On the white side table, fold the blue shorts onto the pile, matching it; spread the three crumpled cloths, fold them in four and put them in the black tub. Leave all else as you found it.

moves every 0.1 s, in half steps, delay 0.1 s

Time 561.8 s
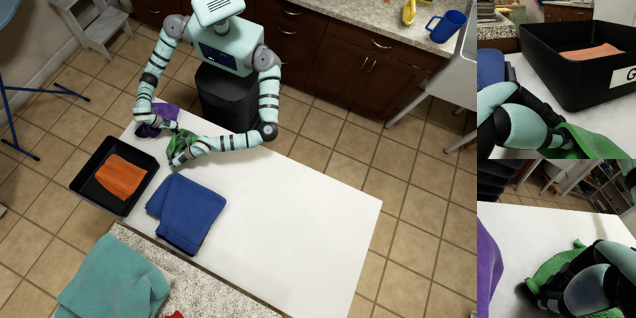C568 R424800405509600499599491493000t515531606i518544606m503541604e386785470 L423797367439571536552500586000t513467606i518455606m504456606e534758386

hold
Ri496472483
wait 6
R501486502 L500486503496504501500
R504472502499502498500 L501474504492508499500
R505464504 L502468506489512498500
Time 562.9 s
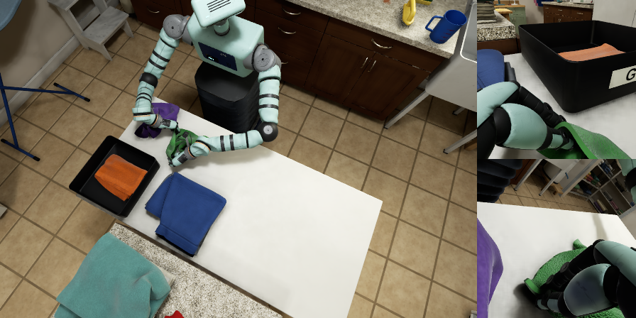C568 R424798405509600499599491493000t514531605i518544606m503540604e385784470 L423795367440572536553502585000t513467606i518455606m504456606e535756386

R506458505496502498500 L502464506489512498500
R507456507496504498500 L502462506487512499500
R507454507498504497500 L500460507487514499500
R506452505498504497500e495486489 L500458507486516498500e497462492
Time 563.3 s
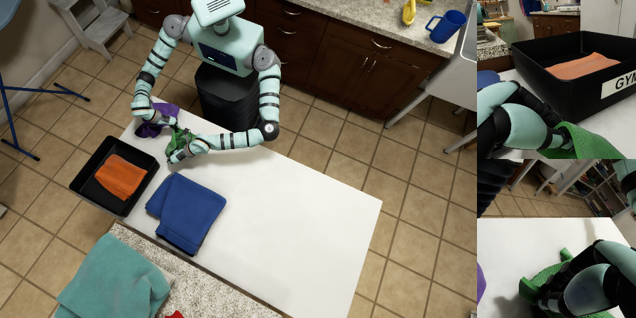C568 R425790406510599497599489491000t514532605i518543606m503540604e382780469 L423788368444575535561509579000t513467606i518455606m504456606e535751384

R506448505498504497500e495484489 L501456504484516499500e495460494
R507446507496504498500i496473484e492480489 L499454506484518499500e496466495
R509444506496504498500 L500450507484518499500
R509444506498506497500 L500448507484518499500
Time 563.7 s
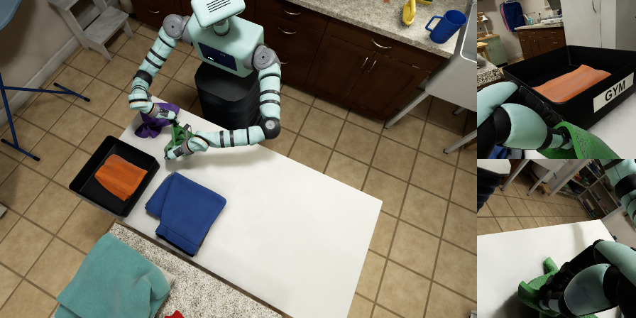C568 R427777406512599494598487488000t513532605i518542606m503540604e380776467 L423778369450581532571517568000t513467606i518455606m504457606e535742383

R507442507496506495500 L499448506483518500500
R509440509495506496500 L499448506482518503500
R510438507495508496500e496478488 L500446507482520506500
R510438507494508495500 L500446507482520506500
